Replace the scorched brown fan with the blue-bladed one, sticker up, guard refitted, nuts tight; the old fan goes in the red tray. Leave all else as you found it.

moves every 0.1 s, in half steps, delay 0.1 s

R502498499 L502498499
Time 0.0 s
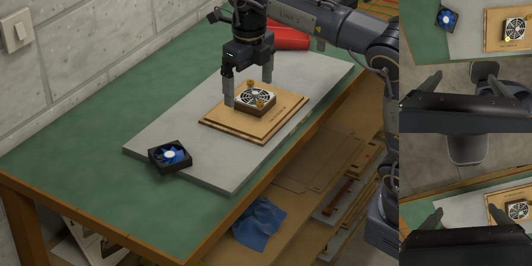C536 R582704625500600500429500429110e658636605 L520687542500600500571500571110e581636493

B505498500
B517492500
B531485500
B541481500
R501502506 B543480500
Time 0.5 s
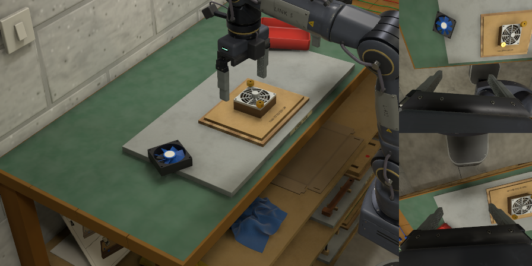C536 R579703633500600500429500429110e655636611 L517686550500600500571500571110e579636499

B536483500
B524489500
hold
hold
hold
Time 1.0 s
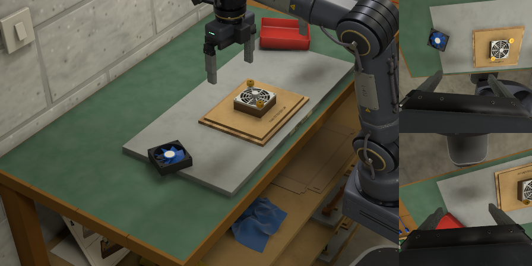C536 R574703647500600500429500429110e650636627 L512686564500600500571500571110e573636515

hold
hold
hold
hold
R489504488500506500460 L490510494500504500494
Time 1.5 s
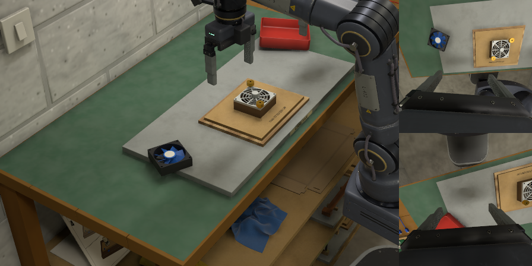C536 R574703647500600500429500429110e649636627 L512687564500600500571500571110e573636515

R469510478500514500460 L474524491500508500500
R446518462500526500460 L453540485500512500500
R431524452500536500500 L439550482500516500500
R422528443501542502460 L430560478500518500500
R419528442501542502460 L429562476501520502500
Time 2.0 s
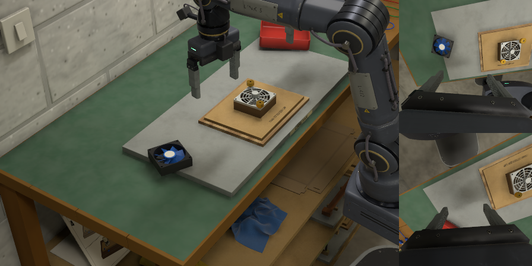C536 R562708639501600500416501446077e640638624 L502696561501600500578499563104e569637518

R418526441499540503464 L429562476501520502500
R418528441498540501500 L430562478501520502500
R421528441500540500500 L436556481499522503500
R421530441501540502500 L447550484499522503500
R425530446501542502500 L457546485500516500500
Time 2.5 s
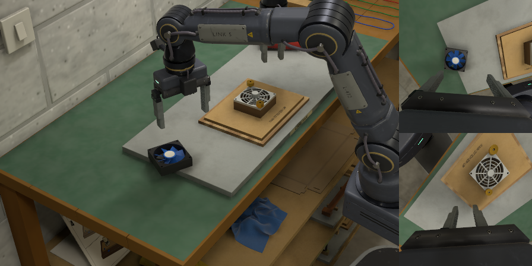C536 R541715623501600500402501479034e620646615 L483712555500600500588500547104e556641525

R433532451499542503500 L464548488
R456534467499540503500 L474550491
R477534483501538502500 L486550496499500503500
R492530493500532500500 L496546498
R501524497498520501500 L502536499
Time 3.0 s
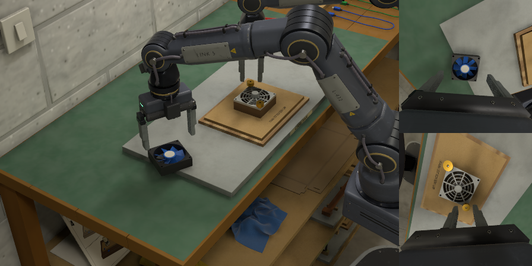C536 R528724614500600501401500515034e606657608 L475725553500600500590500543104e548646528

R504514500498510501500 L503520501
R503506501501504502500
hold
hold
hold
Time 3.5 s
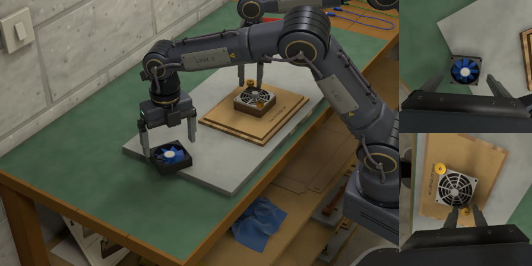C536 R527727614500600500403500522034e605657607 L475729553500600500590500543104e547646529

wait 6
R505496502 L504496500
hold
L504496500
hold
hold
R504498500500500500466
hold
R503498501
hold
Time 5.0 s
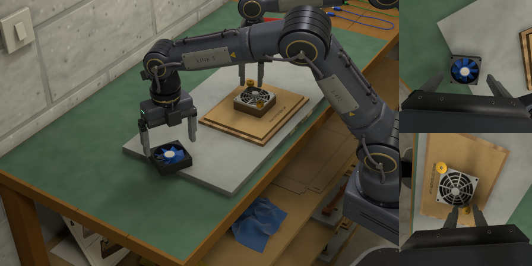C536 R528727614500600500402500522034e606657607 L476729553500600500590500543104e547646528

hold
R504500500500494500500
R504500500500454500500
R504500500500410500500
R504500500500386500500
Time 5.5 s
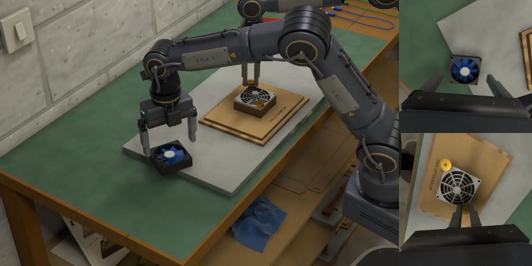C536 R528727614500600500400500501018e606657608 L476729553500600500590500543104e547646528

R504500500499384498500
R504500500499380498500
R504500500500382500500
R504500500500382500500
R505500502500384500500
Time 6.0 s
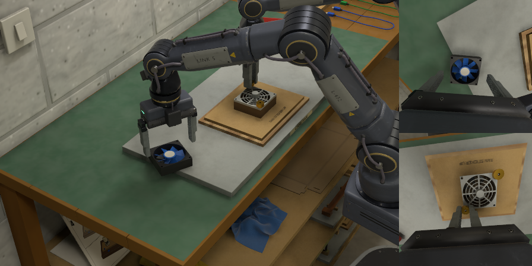C536 R528727614500600500448500415018e606658614 L476729553500600500590500543104e547646528

R505500502500382500500
R505500502500382500500
R504500500502382499500
R504500500502380499500
R504500500500382500500
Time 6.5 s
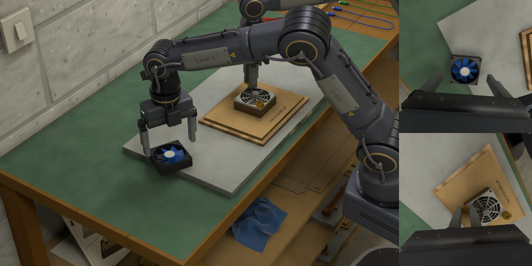C536 R528727614500600500548500412018e606659620 L476729553500600500590500543104e547646528

R504500500500382500500
R504500500500384500500
R504500500500384500500
R504500500500382500500
R504500500500384500500
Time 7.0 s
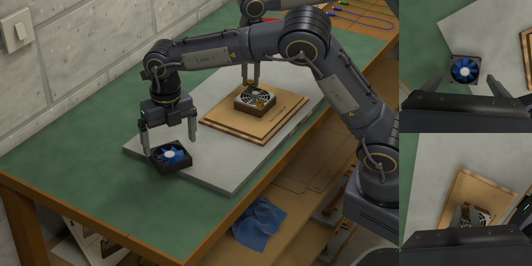C536 R528727614500600500600500498018e605661626 L476729553500600500590500543104e547646528

R504500500500384500500
R504500500500382500500
R504500500500380500500
R504500500500390500500
R504500500500426500500
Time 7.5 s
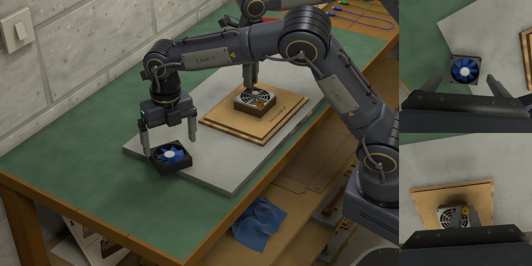C536 R528727614500600500552500585018e605664630 L476729553500600500590500543104e547646528

hold
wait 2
R504500500500500500510
R504500500500500500507
hold
hold
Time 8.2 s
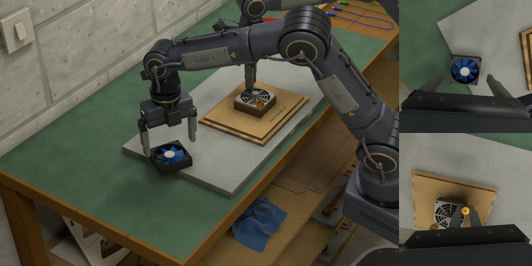C536 R528727614500600500532500595021e604665631 L476729553500600500590500543104e547646528

hold
hold
R503498501500526500500
R503498501500570500500
R503498501500604500500
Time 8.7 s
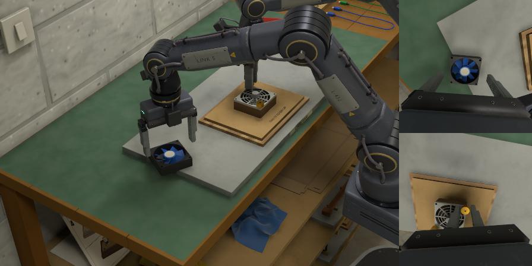C536 R528727614500600500544500590025e604665631 L476729553500600500590500543104e547646528

R503498498500616500500
R503498498500620500500
R503498501500618500500
R503498501500618500500
R503498501500618500500
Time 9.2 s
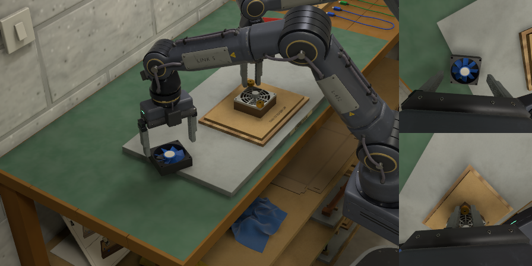C536 R528727614500600500600500509025e605662627 L476729553500600500590500543104e547646528

R503498498500618500500
R503498501500618500500
R503498501500618500500
R503498501500618500500
R503498498500618500500
